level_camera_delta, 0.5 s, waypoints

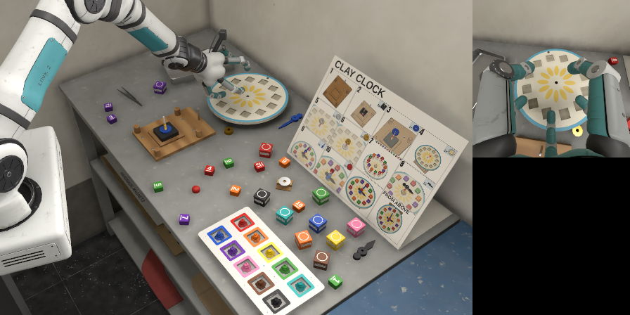R -45 933 1332, 55 67 50, -1 60 -80, 95, tips 0 -56 147, 52 -17 146, 33 44 146, -33 45 146, -52 -17 146. Base. Camera 1838, -2 69 73, 100 3 0

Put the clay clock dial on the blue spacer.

R500500500500500500501t500500500i500500500m500500500r500500500l500500500 B554365584
